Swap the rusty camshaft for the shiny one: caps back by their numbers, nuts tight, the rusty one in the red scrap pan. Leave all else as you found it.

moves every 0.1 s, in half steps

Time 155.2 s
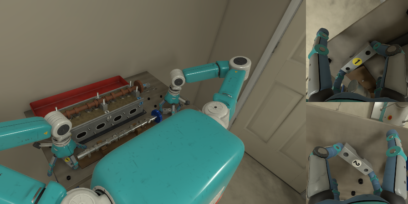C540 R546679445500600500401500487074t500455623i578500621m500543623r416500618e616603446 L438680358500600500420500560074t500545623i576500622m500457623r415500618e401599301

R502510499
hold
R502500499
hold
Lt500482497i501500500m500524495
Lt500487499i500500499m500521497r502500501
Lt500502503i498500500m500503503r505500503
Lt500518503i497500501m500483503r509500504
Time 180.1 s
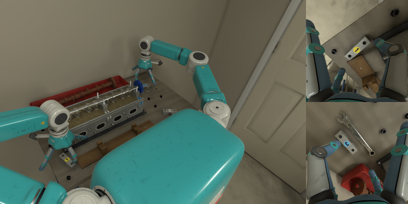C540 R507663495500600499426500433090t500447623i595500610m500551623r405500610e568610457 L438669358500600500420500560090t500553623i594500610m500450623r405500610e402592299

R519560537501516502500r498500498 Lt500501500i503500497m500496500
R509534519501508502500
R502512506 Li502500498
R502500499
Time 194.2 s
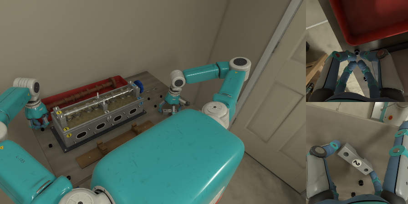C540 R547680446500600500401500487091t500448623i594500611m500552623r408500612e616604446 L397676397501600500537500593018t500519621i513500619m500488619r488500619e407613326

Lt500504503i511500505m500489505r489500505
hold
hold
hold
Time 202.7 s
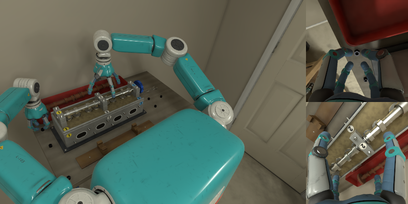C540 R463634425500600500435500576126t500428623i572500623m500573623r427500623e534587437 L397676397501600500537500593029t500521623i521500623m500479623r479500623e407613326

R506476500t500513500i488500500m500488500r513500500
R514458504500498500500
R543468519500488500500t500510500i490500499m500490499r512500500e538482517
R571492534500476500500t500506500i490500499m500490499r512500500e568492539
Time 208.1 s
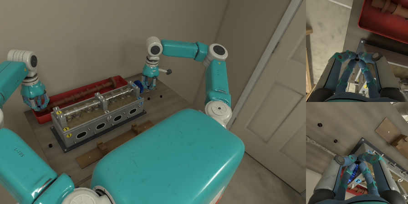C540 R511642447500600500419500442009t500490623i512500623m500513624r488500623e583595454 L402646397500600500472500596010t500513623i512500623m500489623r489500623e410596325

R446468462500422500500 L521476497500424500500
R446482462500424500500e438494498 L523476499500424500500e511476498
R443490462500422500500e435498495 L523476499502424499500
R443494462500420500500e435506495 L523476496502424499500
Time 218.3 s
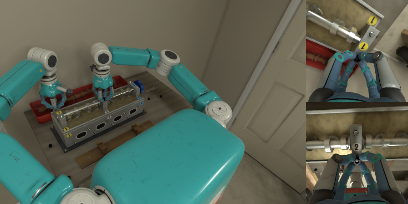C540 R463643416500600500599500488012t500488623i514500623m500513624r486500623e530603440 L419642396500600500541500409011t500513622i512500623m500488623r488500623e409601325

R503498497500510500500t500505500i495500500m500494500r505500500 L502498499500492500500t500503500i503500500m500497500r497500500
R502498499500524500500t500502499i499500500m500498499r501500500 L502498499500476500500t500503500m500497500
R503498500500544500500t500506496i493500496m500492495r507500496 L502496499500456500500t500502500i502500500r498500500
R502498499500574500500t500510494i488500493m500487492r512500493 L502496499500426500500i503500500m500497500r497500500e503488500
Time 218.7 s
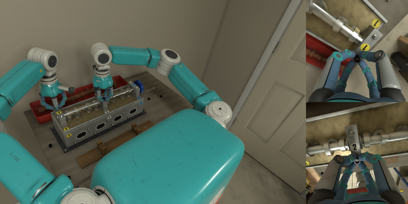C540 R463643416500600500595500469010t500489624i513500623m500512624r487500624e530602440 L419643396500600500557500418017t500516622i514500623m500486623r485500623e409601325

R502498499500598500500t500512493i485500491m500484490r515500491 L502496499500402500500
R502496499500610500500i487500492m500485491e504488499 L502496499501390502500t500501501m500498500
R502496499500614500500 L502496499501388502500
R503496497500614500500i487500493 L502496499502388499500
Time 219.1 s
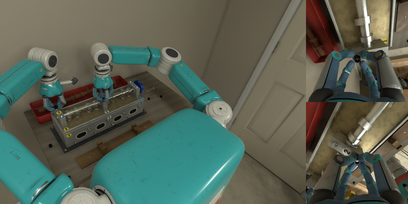C540 R463643416500600500546500411008t500490623i512500622m500511623r489500623e530600440 L419642396500600500598500481020t500517623i517500623m500483623r483500623e410598325

R503496497501612502500t500510494e503484497 L502496499502388499500
R503496497501612502500 L502496499500388500500
R503496497500612500500 L503496497500388500500
R500496497500612500500e502484496 L503498497500388500500e506484498
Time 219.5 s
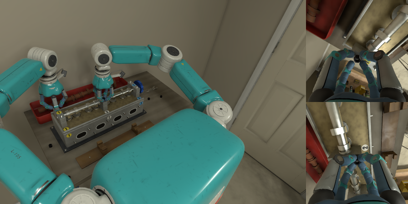C540 R463643416500600500466500406008t500490623i512500622m500511623r489500623e531597439 L419642396500600500580500560021t500517623i517500623m500483623r483500623e410596324

R500496497500614500500 L502498499501388502500
R502496499500614500500 L502496499501388502500
R500496497500612500500e503484495 L500498497500388500500
R500496497501612502500 L500496497502388499500
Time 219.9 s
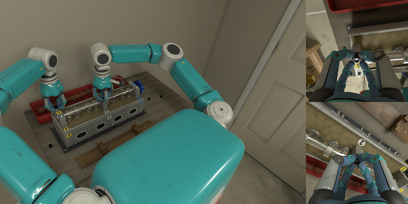C540 R463643416501600500407501463008t500490623i512500622m500511623r489500623e532594438 L419643396500600500510500599021t500517623i517500623m500483623r483500623e411593324

R502496499501612502500 L502496499502388499500
R500496497498614501500e505480493 L502496499500388500500
R500496497500614500500 L502496499500388500500
R502496499501612502500 L502496499501388502500e509480498
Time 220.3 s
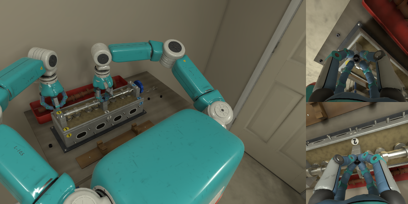C540 R463643416500600500410500544008t500490623i512500622m500511623r489500623e532590436 L420642396500600500433500575021t500517623i517500623m500483623r483500623e412591324

R502496499501612502500 L500496497501388502500
R502496499500612500500 L502498499500388500500
R502496499500612500500e501478489 L502498499502388499500
R502496499501614502500 L502498499502388499500
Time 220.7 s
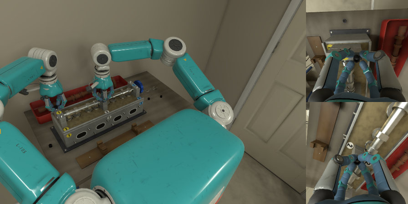C540 R463643416501600500472500596008t500490623i512500622m500511623r489500623e533586435 L419643396500600500400500501021t500517623i517500623m500483623r483500623e414587323

R502496499501614502500 L502496499500388500500
R502496499500612500500e501478486 L502496499500388500500
R502496499500604500500 L502496499500396500500
R502496499500566500500 L503496497500434500500
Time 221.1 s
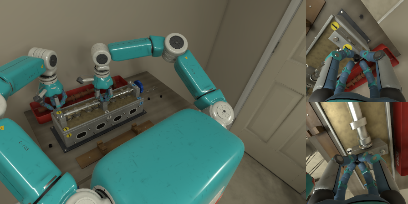C540 R463643416501600500551500586008t500490623i512500622m500511623r489500623e533581432 L419642396500600500430500428021t500517623i517500623m500483623r483500623e416584323

R502496499500526500500 L502498499
hold
hold
hold
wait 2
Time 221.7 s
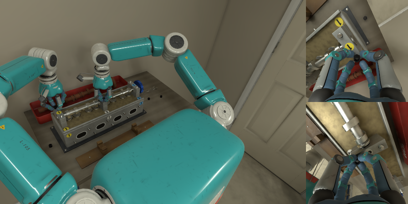C540 R463643416501600500560500580008t500490623i512500622m500511623r489500623e533581432 L419643396500600499438500422021t500517623i517500623m500483623r483500623e416583324

R503494497
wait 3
R503494497501498502500t500505497i493500496m500492496r507500496 Lt500495500i495500500m500504500r505500500
R503496497500496500500t500501500i499500500m500499500r501500500 L503496497500504500500
R503496497500494500500t500498500i501500500m500501500r498500500 L503496497500506500500t500495500i495500500m500505500r505500500
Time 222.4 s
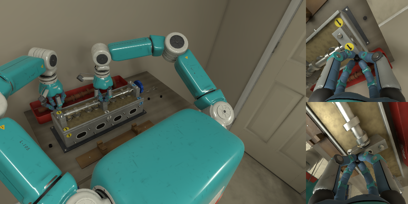C540 R463643416500600500558500581010t500489623i513500623m500512624r488500623e533581432 L419642396500600499437500423014t500514624i514500623m500486623r486500623e416583324

R503496497500490500500t500497500i502500500m500503500r497500500 L503496497500508500500t500496500i494500500m500505500r506500500
R502496499500476500500t500496499i503500499m500504499r496500499 L502496499500524500500t500500499i494500500m500505500r505500500
R502496499500456500500i503500500 L502498499500546500500t500497499i497500499m500502499r503500499
R502498499500426500500i503500500r498500500e499512508 L502498499500574500500t500493496i492500495m500508495r509500495
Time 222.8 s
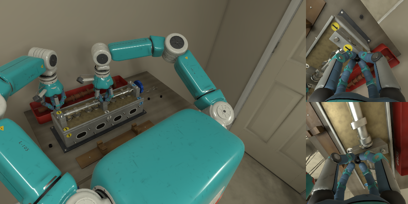C540 R463643415500600500536500593017t500485623i516500623m500516623r485500622e533582433 L419642396500600500419500441012t500513624i512500624m500488624r488500624e415584324

R503498500500402500500t500498500i501500500m500502500 L500498497500598500500t500488494i487500491m500512492r514500491
R502498499500390500500r499500501 L502498499500610500500t500488493i485500490m500514491r515500490
R500498500500388500500e498520510 L502496499500612500500t500489494i486500491m500514492
R502496499500388500500 L502496499500612500500i486500492r514500492e496510501
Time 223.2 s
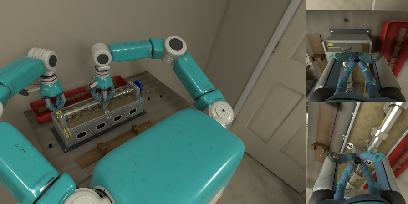C540 R463643416500600500458500591020t500483623i517500623m500517623r483500623e533586435 L419643396500600500402500517010t500512623i511500623m500489622r489500623e413588323

R502496499500388500500r499500500 L502496499500612500500m500513493
R502496499500386500500 L502496499501614502500
R502498499502386499500 L502496499500614500500
R502498499502388499500e495514504 L502496499500612500500
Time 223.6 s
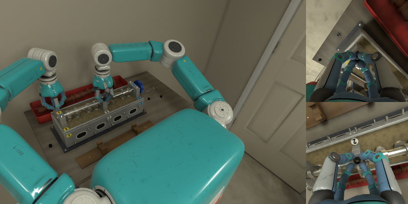C540 R463643416500600500404500529020t500483623i517500623m500517623r483500623e533591437 L419643396500600500447500585010t500512623i511500623m500489622r489500623e412591323

R502498499499388498500 L502496499500612500500
R500496497499388498500 L502496499500612500500
R502498499500386500500e497518505 L502496499498614501500
R502498499500386500500 L502496499500614500500
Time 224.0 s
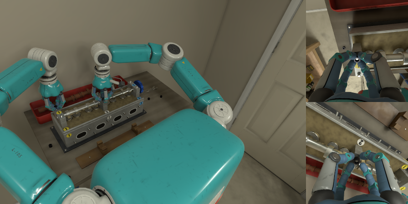C540 R463643416500600500415500448020t500483623i517500623m500517623r483500623e532594438 L419643396500600500528500596010t500512623i511500623m500489622r489500623e411594324

R503498500500388500500 L502496499500612500500
R502496499500388500500e497510503 L502496499500612500500
R502496499500388500500 L502496499500612500500
R502496499500388500500 L502496499500612500500
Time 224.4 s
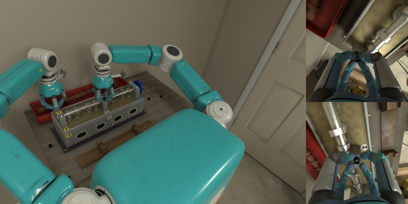C540 R463643416500600500481500402020t500483623i517500623m500517623r483500623e531597439 L419643396500600500589500545010t500512623i511500623m500489622r489500623e410597324

R502498499500388500500 L502496499500614500500e498506501
R502498499500388500500 L502496499498614501500
R502498496500388500500e494508500 L503496497500612500500
R500498497500386500500 L502496499500612500500
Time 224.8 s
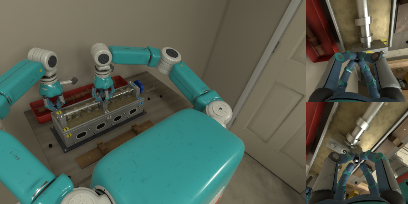C540 R463643416500600500560500420020t500483623i517500623m500517623r483500623e531600440 L419643396500600500593500463010t500512623i511500623m500489622r489500623e409599325

R502496499500386500500 L502496499500614500500
R503496500500388500500 L502496499498614501500
R502496499500396500500e497506500 L502496499500604500500
R502498499500434500500 L502496499500566500500
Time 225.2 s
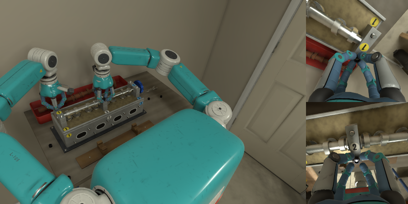C540 R463643416500600500599499484020t500483623i517500623m500517623r483500623e530602440 L419643396500600500541500409010t500512623i511500623m500489622r489500623e409601325

hold
R502496499501496502500
hold
hold
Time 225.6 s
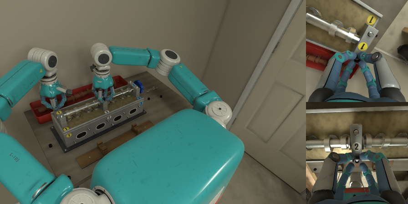C540 R463643416500600500599500489020t500483623i517500623m500517623r483500623e530602440 L419643396500600500537500407010t500512623i511500623m500489622r489500623e409601325

hold
hold
L503494497
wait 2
R503498497500502500500t500504500i496500500m500496500r505500500 Lt500495498i493500497m500507497r508500496
R502498499500504500500 L503494497500498500500t500501500i499500500m500501500r501500500
R502498499500506500500t500504500m500495500 L503496497500494500500t500502500i501500500m500499500r499500500
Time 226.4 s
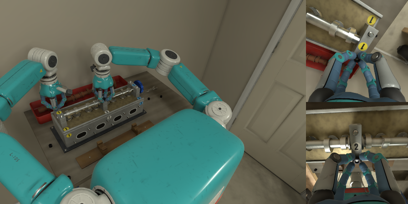C540 R463643416500600500599500487016t500486623i515500623m500515623r485500623e530602440 L419643396500600500538500407011t500512623i511500623m500488623r488500623e409601325

R502496499500508500500t500504500i496500500m500495500r505500500 L502496499500490500500t500503500i503500500m500497500r497500500
R503496497500520500500t500504500i496500500m500495500r505500500 L502496499500478500500t500503499i504500499m500497499r497500499
R502498499500538500500t500499500i495500500m500495500r501500500 L502496499500458500500m500497499r497500499
R502498499500566500500t500503498i496500497m500496497r505500497 L502498499501430502500t500502500m500499500
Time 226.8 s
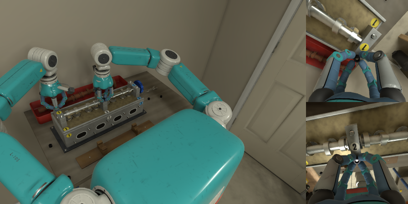C540 R463643416500600500596500472011t500487624i512500624m500512624r488500624e530602440 L419642396500600500554500416017t500516623i514500623m500485622r485500623e409601325

R502498499500592500500t500507496i491500495m500490494r510500494e504488499 L502498499501406502500i502500500m500499500r498500500e502486496
R502498499501602502500t500510495i489500493m500488492r514500492 L500498497500394500500m500499501
R502496499501604502500t500508497i492500496m500491495r510500495 L502496499502392499500
R502496499500604500500m500491495 L502498499502392499500r499500500
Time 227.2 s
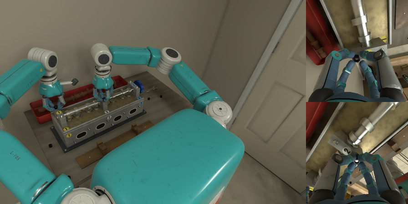C540 R463643416500600500554500416009t500488623i511500622m500511623r489500623e531600440 L419643396500600500597500474020t500517623i516500623m500484623r484500623e409599325

R502496499500604500500t500507496i492500496e503486497 L502496499500392500500i501500500m500499500
R502496499500606500500m500490495r510500495 L502496499500392500500
R502496499500606500500i491500495r511500494 L503496500501392502500
R502496499500604500500 L502498499501392502500
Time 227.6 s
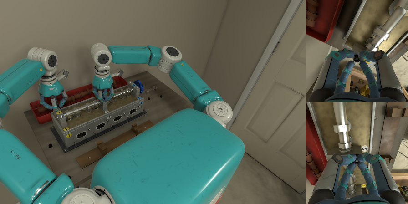C540 R463643416500600500479500402009t500488623i511500622m500511623r489500623e531598439 L419642396500600500586500551021t500517623i517500623m500483623r483500623e410597324

R503496500501604502500t500508496m500489494e506484498 L503496497500392500500
R503496497501604502500 L503496497502390499500e505482496
R503496497500604500500i490499495m500488494 L502496499501390502500
R502496499500604500500t500509495i489499494m500487493r513499493 L502496499500392500500
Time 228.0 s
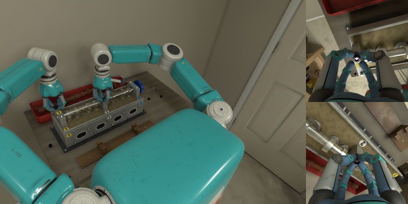C540 R463643416500600500417500445009t500489623i511500622m500511623r489500623e532595438 L419642396500600500522500598021t500517623i517500623m500483623r483500623e411593324

R502496499500606500500t500510495i488499493m500486492r514499492e503484495 L502498499500392500500
R503496497501606502500 L500496497500392500500
R503496497501604502500 L500496497501392502500
R503496497498604501500i488499493e503482495 L502496499503392500500
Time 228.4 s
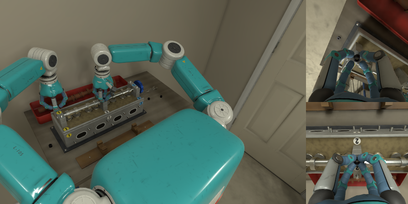C540 R463643416500600501402500519009t500489623i511500622m500511623r489500623e532592437 L419642396500600500445500584021t500517623i517500623m500483623r483500623e412591324

R503496497498604501500 L503496497502392499500
R503496497500604500500t500508496i490499495m500488494r511499494 L503496497500390500500
R503496497500604500500t500509495i488499494m500487493r513499493 L502496499500390500500
R503496497500606500500i488499493m500486492r513499493e502480490 L502496499500392500500e511480501
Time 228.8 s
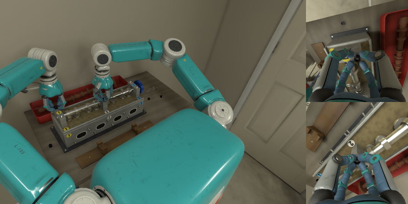C540 R463643416500600500443500582009t500489623i511500622m500511623r489500623e533588436 L419643396500600500402500518021t500517623i517500623m500483623r483500623e413588323

R503496497500606500500i487499493r513499493 L502496499500392500500
R503496497500604500500i487499493r513499493 L502496499500392500500
R503496497500604500500 L502498499501392502500
R503496497501604502500e501476486 L503496497501392502500
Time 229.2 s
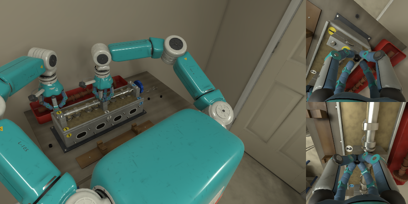C540 R463643416500600500517500598009t500489623i511500622m500511623r489500623e533584434 L419643396500600500419500442021t500517623i517500623m500483623r483500623e415584323

R503496497501598502500t500508496i490499495m500488494r511499495 L503496497502400499500
R503496497500562500500t500509495i488499494m500487493r512499494 L502496499502436499500
Ri487499493m500486492r513499493 L502496499500476500500
Ri487499493r513499493
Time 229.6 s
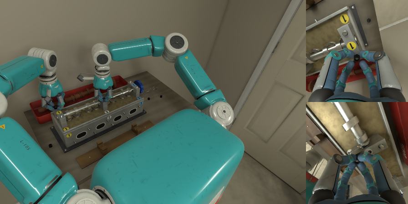C540 R463643416500600500560500580009t500489623i512500623m500511623r489500623e533581432 L419642396500600500455500411021t500517623i517500623m500483623r483500623e416582323

R500496497500500500500t500510494i487499493r513499493
hold
Rt500508495i489499494m500488493r511499494 L502498499
Rt500508496i489499494m500488494r511499494
Ri489499494r511499494
Ri489499494r511499494
R502496496 L502498499
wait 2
Rt500510495i487499493m500486492r513499493
Ri487499493r513499493
R502496496500498500500t500505498i493500497m500492497r507500497 Lt500495500i496500500m500505500r504500500
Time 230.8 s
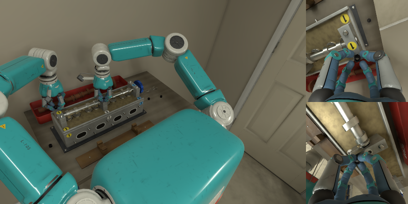C540 R463643416500600500560500580009t500489623i511500622m500511623r489500623e533581432 L419643396500600500455500411021t500517623i517500623m500483623r483500623e416582323

R502496496500496500500t500499500i500500501m500500501r500500501 L500496497500502500500
R502496496500496500500t500498500i501500500m500502500r498500500 L500498497500504500500t500495500m500505500r504500500
R500496497500494500500t500497499i503500499m500503499r497500499 L502498499500506500500t500495500i496500500m500505500r505500500
R500498497500484500500t500496500i503500499m500503499r496500499 L502498499500516500500t500501500i496500500m500505500
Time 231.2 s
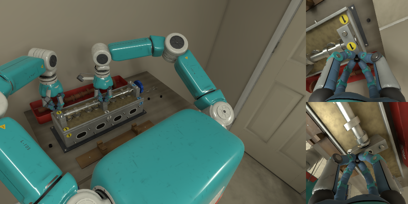C540 R463643416500600500557500582014t500487623i514500623m500514624r487500623e533581432 L419643396500600500453500412012t500512624i513500623m500487624r487500623e416583323

R502498499500470500500t500497500 L502496499500534500500t500501499i496500500m500500499r505500500
R502498499500444500500m500502500 L502498499500560500500t500496498i498500499m500504498r503500498
R503498500500416500500r498500500e499512508 L500498497500588500500t500491496i494500496m500509495r508500495
R502498499500398500500t500499500i501500500 L503498497500604500500t500488495i488500493m500515492r513500492
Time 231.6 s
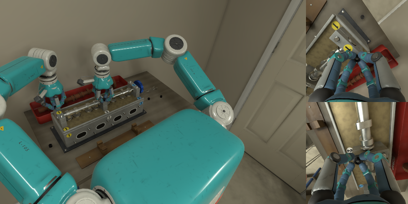C540 R463643415500600500520500598019t500484623i516500623m500516623r484500623e533584434 L419643396500600500420500440011t500512623i512500623m500488623r488500623e415585323

R502496499500392500500m500501500 L503498497501610502500t500488494i486500492m500517491r514500492
R502498499500392500500 L502496499500612500500i487500493
R502498499500392500500e498516507 L502496499498614501500r514500492
R502498499500392500500 L502496499498614501500
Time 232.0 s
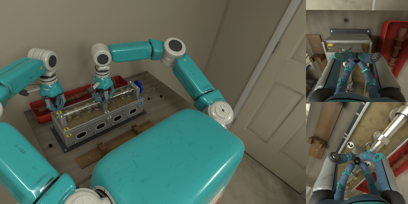C540 R463643415500600500444500583020t500483623i517500623m500517623r483500623e533588436 L419643396500600500402500518009t500511623i511500622m500489623r489500623e413589323

R502496499500390500500 L502496499500612500500e494512500
R503496500500390500500 L502498499500612500500
R502496499500392500500 L503496497500612500500
R502498499502392499500e495516504 L502496499500612500500
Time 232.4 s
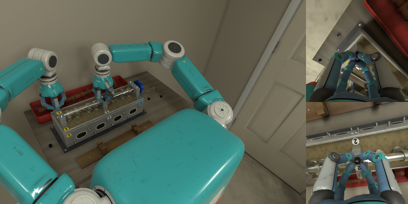C540 R463643415500600500401500516020t500483623i517500623m500517623r483500623e532592438 L419643396500600500447500585009t500511623i511500622m500489623r489500623e412591323

R502498499502392499500 L502498499500614500500
R502496499500390500500e498512504 L503496497500614500500
R502498499500390500500 L503496497500612500500
R502498499500392500500 L502498499500612500500
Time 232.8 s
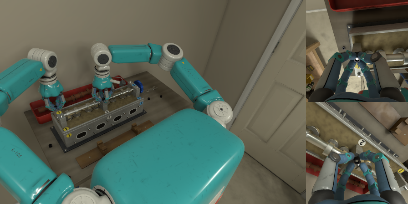C540 R463643416500600500420500440021t500483623i517500623m500517623r483500623e531595439 L419643396500600500528500596009t500511623i511500622m500489623r489500622e410595324

R503496497500392500500e498514504 L503496497500612500500
R502496499500390500500 L503496497498614501500
R502496499500390500500 L502498499498614501500
R500498497500392500500e497510503 L503498497500612500500e498508501
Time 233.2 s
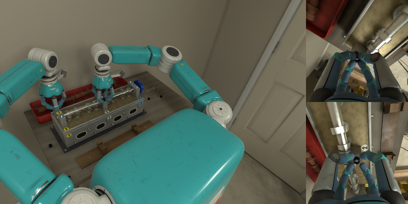C540 R463643416500600500489500401021t500483623i517500623m500517623r483500623e531599439 L419643396500600500590500544009t500511623i511500622m500489623r489500622e410598324

R502498499500392500500 L503498497500612500500
R502496499500392500500 L502496499500612500500
R502498499500390500500 L502496499500612500500
R502498499500390500500e494508500 L503498497500612500500
